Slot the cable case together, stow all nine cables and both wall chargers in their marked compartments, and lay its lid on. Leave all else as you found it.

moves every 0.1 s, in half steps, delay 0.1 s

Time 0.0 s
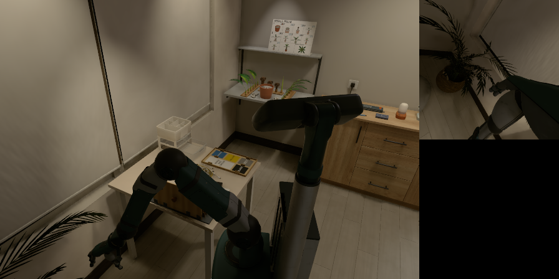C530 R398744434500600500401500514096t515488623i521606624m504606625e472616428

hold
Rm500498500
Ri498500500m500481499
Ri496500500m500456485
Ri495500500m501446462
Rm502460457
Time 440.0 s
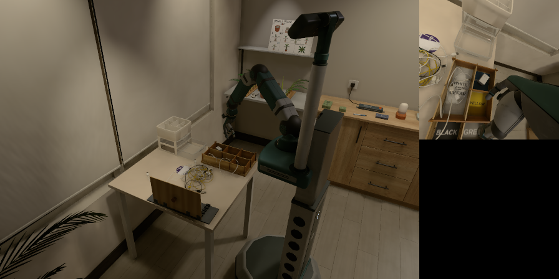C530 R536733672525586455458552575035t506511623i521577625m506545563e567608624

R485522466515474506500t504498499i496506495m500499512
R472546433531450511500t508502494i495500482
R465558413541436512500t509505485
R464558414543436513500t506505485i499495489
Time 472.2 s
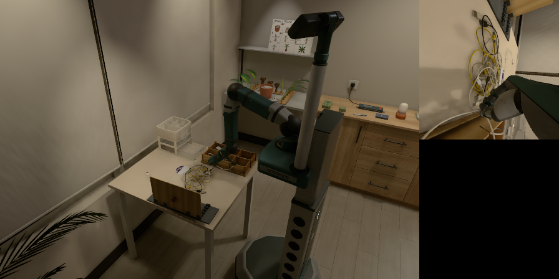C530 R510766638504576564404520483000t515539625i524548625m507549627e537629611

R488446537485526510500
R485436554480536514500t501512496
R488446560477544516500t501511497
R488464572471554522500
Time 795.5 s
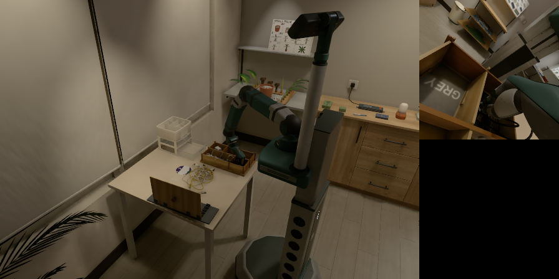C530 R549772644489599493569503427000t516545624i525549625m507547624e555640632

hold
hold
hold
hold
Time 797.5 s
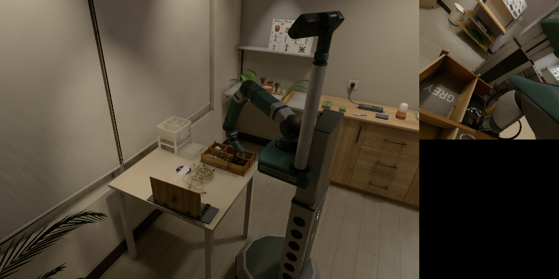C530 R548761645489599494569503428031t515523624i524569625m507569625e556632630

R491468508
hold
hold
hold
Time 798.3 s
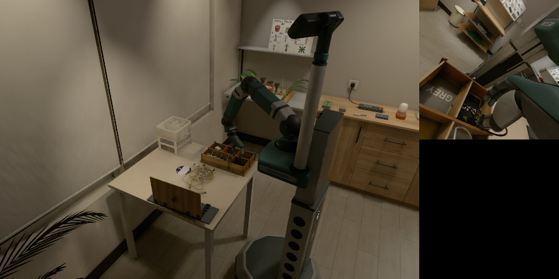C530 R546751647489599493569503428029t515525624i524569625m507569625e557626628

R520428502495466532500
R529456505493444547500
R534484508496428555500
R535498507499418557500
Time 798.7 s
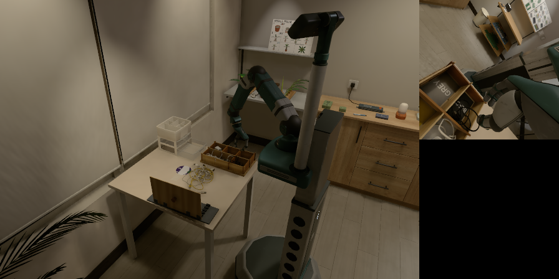C530 R550738647467593484584521450029t515525624i524569625m507569625e564610624

R533502507503414555500
R530504508509410549500
R528504507512408544500
R525502508515406539500
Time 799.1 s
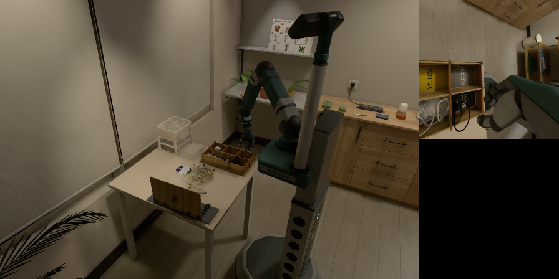C530 R557738648452578460584555506029t515525624i524569625m507569625e574604624

R524502507516404532500
R522502506519402527500
R520500505520402521500
R521500503520402517500
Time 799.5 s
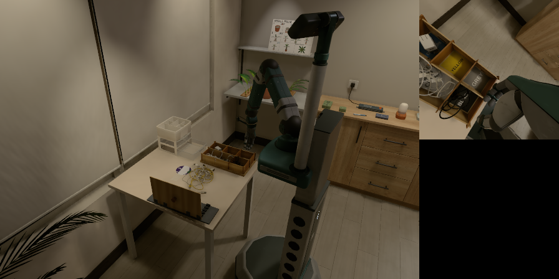C530 R563739649474575440540565564029t515525624i524569625m507569625e581600624

R520500502523400511500
R519500499524400507500
R517498498524408502500
R513500498516440500500
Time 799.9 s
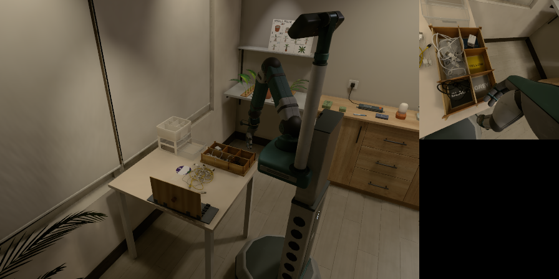C530 R568739649506583445489555582029t515525624i524569625m507569625e582598622

hold
hold
hold
hold
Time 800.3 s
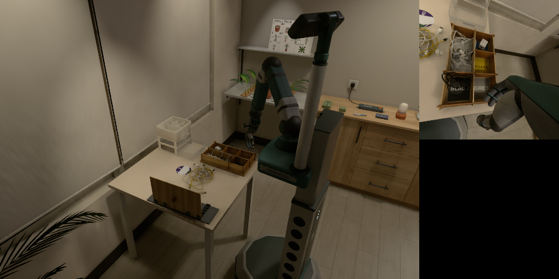C530 R569739649516586451474551582029t515525624i524569625m507569625e582597621

hold
hold
hold
hold
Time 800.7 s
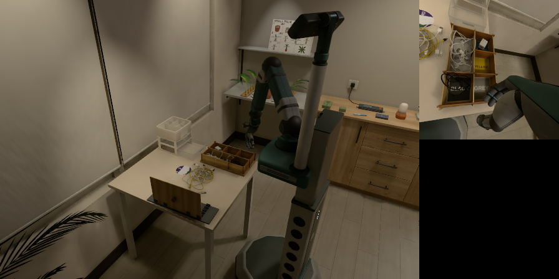C530 R569739649516586451474551582029t515525624i524569625m507569625e582597621

hold
hold
hold
hold
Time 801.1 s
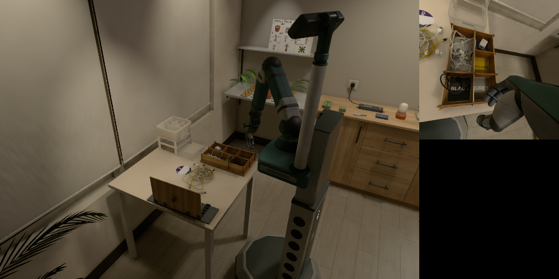C530 R569739649516586451474551582029t515525624i524569625m507569625e582597621

hold
hold
hold
hold
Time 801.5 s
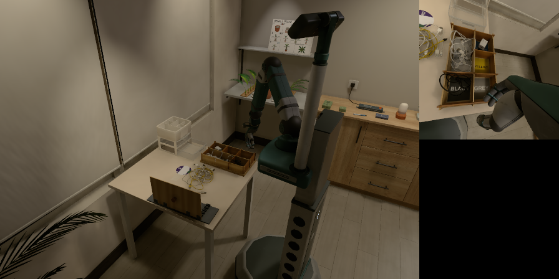C530 R569739649516586451474551582029t515525624i524569625m507569625e582597621

hold
hold
hold
hold
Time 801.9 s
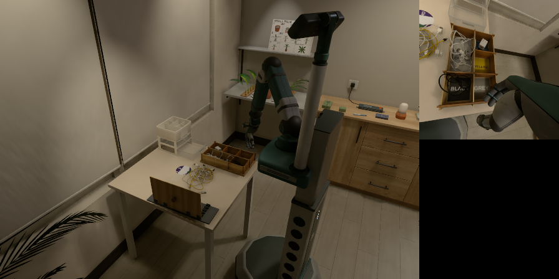C530 R569739649516586451474551582029t515525624i524569625m507569625e582597621

hold
hold
hold
hold
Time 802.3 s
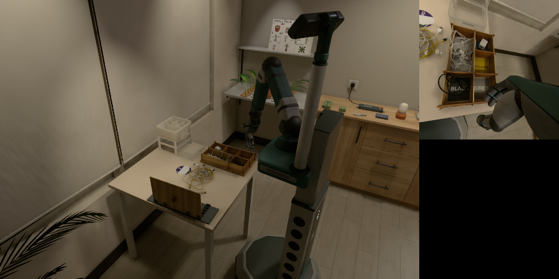C530 R569739649516586451474551582029t515525624i524569625m507569625e582597621

hold
hold
hold
R481500489496462495500t500504500i500496500m500496500
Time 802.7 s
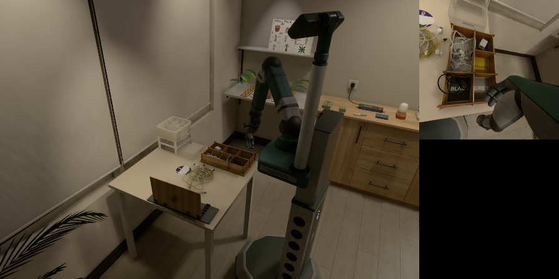C530 R569739649516586451474551582029t515525624i524569625m507569625e582597621

R463502476493424492500
R454502468490404490500t500501500i500501500m500499500
R456502468489404491500t500505499i500498500m500497499
R458502469488404493500t500499500i500501500m499500500
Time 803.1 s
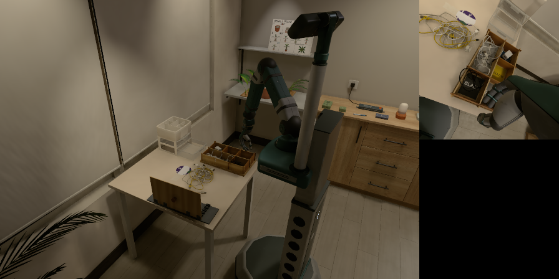C530 R563739645543582462440557556024t515528624i524567625m507566625e576598620

R459502467490404494500t500506499i499496499m500497499
R460502465489404496500t501512497i499494498m500494498
R463502464489404496500t501515495i499492498m500492497
R465502465486404496500t499495501i501501501m500503501
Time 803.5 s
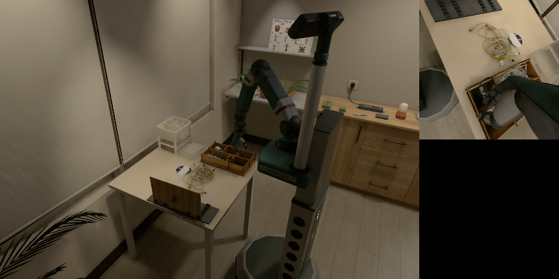C530 R555740639563578498422563494005t516540621i523561623m506559623e565600615

R465502465485404498500i501504502
R466502466485404498500
R468502468484404500500
R470500469481404501500
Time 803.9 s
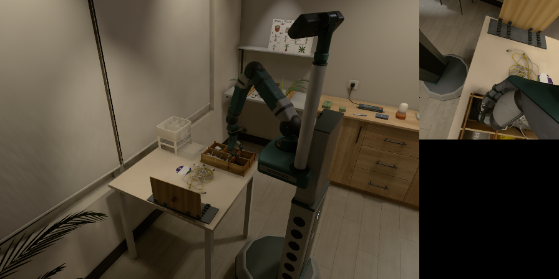C530 R548740633556578528441561446020t515530624i524564625m507565625e558601611

R470502469479406500500
R471510474478408501500
R476522481480416502500
R489540496486448501500
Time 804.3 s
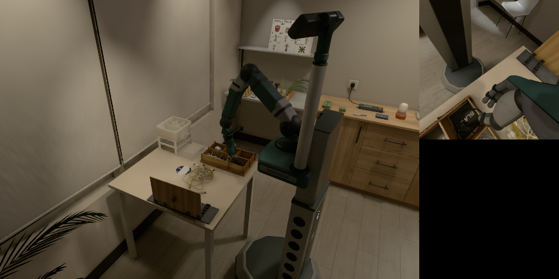C530 R541741628530584545490550414020t515529624i524564625m507565625e552602607

R499552509493482500500
R505538512
R503514506
hold
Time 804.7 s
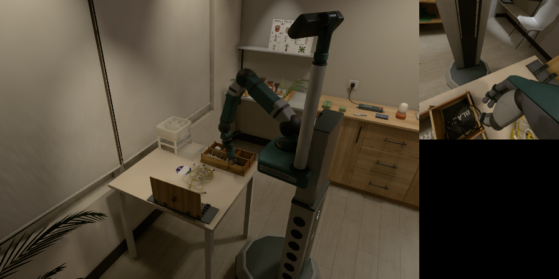C530 R540750629523586545503546411020t515529624i524564625m507565625e548610610

hold
R503514506500502500500
R507528511500504500500
R510532515500506500500
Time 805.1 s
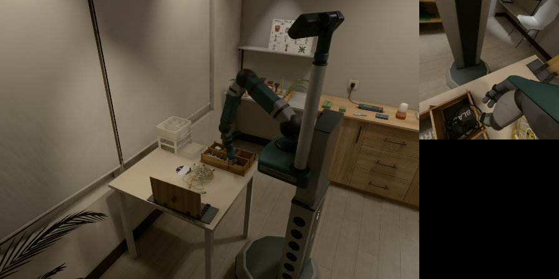C530 R541752630523586545501546411020t515529624i524564625m507565625e547612611

R506526513
R503514506
hold
R500500500
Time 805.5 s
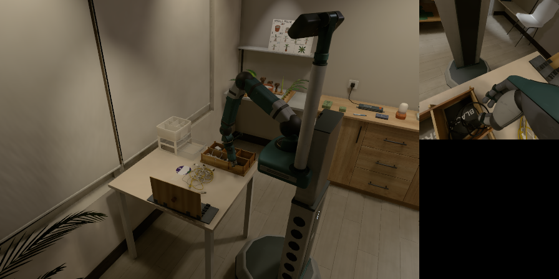C530 R542756632524586544500546411020t515529624i524564625m507565625e547615614

R500500500500502500500
hold
hold
Rt500505500i500495500m500496500
hold
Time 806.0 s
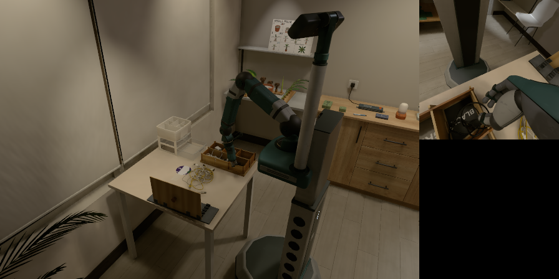C530 R542756631524586544499546411020t515529624i524564625m507565625e547615614

Ri500494500m500496500
Rt500503500i500494500m500496500
Rt500503500i500494499m500496500
Rt500503500i500494499m500495500
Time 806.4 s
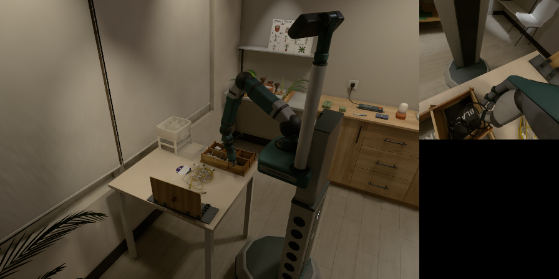C530 R542756632524586544499546411008t515535624i524557626m506559625e547615614

Rt500503500i500495500m500495500
Rt500503500m500495500
Rt500504500i500495499m500495500
Rt500504500i500495499m500495500
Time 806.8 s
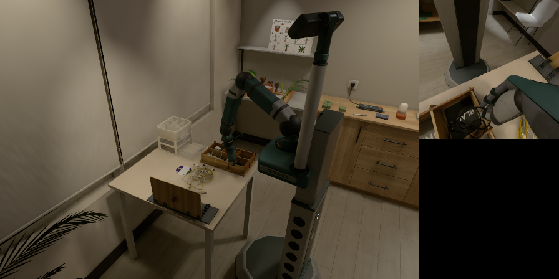C530 R542756632524586544499546411000t515538624i524551626m507553625e547615614

Rt500505500m500495500
Rt500506500i499497499m500495500
Rt500507498i498497499m499496498
Rt501515495i497494498m499492496
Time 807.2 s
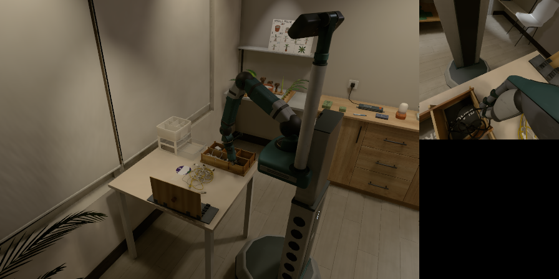C530 R542756632524586544499546411000t515538626i525549625m507551627e547615614

Rt502521492i496490496m498489494
Rt503522491
Ri497491496m499490494
hold
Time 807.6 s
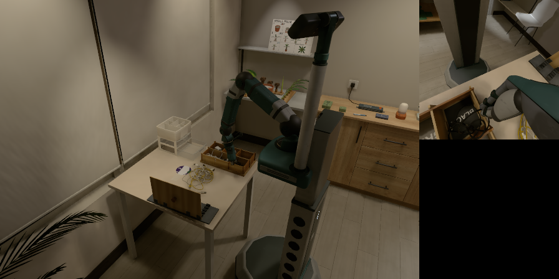C530 R542756632524586544499546411000t514541625i523547625m504548626e547615614

Rt503520492
hold
Rm498491495
hold
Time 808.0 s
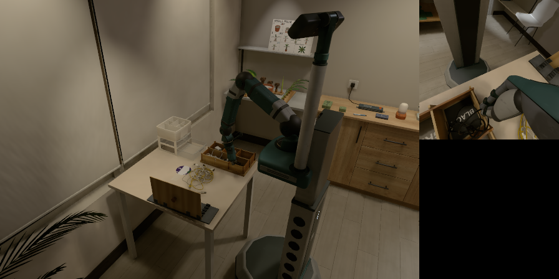C530 R542756632524586544499546411000t515542624i524547625m507548625e547615614

hold
R500494500
R500490500
R500486500
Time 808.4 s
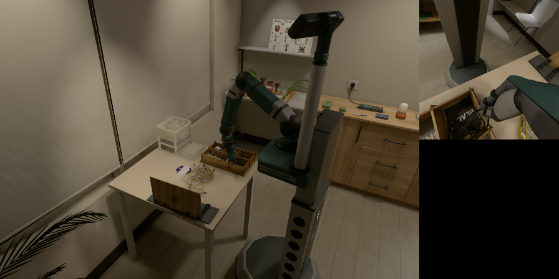C530 R542755632524586544499546411000t514542624i524547625m504548625e547615614

R500486500
R500490500
hold
hold
